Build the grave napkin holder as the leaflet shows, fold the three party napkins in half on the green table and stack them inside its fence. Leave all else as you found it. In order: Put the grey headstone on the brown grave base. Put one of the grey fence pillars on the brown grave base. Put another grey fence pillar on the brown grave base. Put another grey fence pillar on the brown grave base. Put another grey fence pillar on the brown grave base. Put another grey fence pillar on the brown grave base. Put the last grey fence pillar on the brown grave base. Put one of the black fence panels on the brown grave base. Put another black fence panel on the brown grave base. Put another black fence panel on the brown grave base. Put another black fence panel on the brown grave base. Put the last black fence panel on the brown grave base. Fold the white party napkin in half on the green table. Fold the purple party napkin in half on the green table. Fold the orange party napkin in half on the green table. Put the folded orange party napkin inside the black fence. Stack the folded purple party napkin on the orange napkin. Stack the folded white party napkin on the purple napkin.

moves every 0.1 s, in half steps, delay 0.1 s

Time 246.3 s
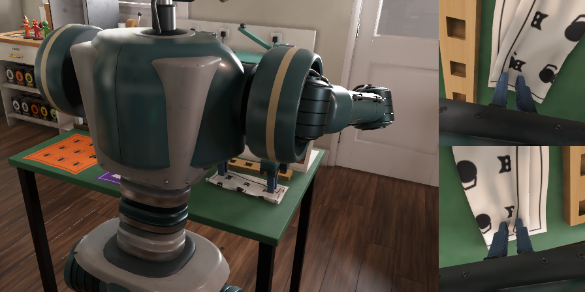C525 R547656507504600507543492590014e587570449 L510657530503600507458508410014e440572518

R500508500 L500506500
hold
hold
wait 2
L500502502
R500502500500498500505 L500504502500500500505
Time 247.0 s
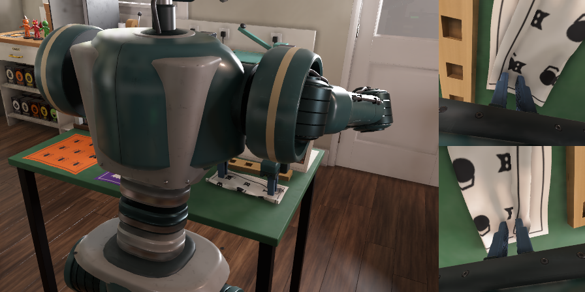C525 R547657507504600507543492590014e587570449 L510659530503600507458508410014e440572517

R502502502 L502504500
R501502504498500502510 L502502500498502500509
R501504504496500501500 L500502500496502501500
R503504505496500501505 L500502500496500501506
R503502507498500502500
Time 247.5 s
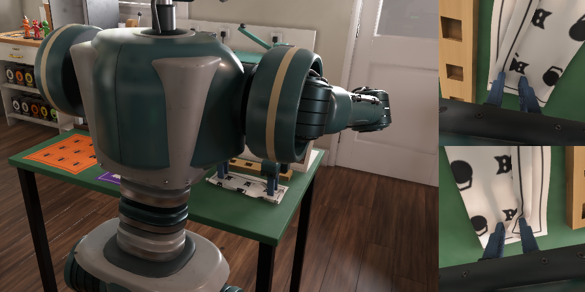C525 R548657508502600505542494591029e586570450 L511659530503600505457506410029e441573517

R503502507498500502505 L500502500498500502505
R503502507
R503502507500500500505 L500502502498500502505
R503502507500500500500
R503502505498500500505 L500502502500500500505
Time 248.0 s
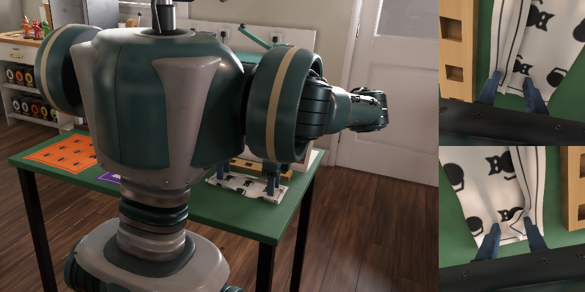C525 R548657509501600504542496591040e585571450 L511659530502600503457504410039e442573517

R505502507
L500502502
R501502504
hold
R502502502
hold
